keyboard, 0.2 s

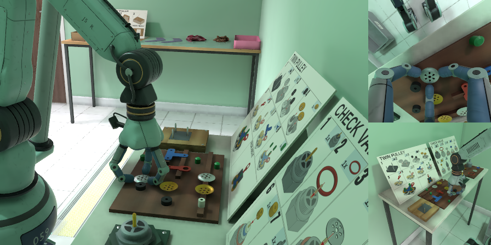R -82 390 694, 1 100 0, 94 -1 35, 38, tips 0 -27 132, 24 13 132, -23 13 132. Base. Camera 397, 1 34 94, 100 -3 0

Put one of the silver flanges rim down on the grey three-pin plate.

> x7 index -1 -1 0 middle 1 -1 -1
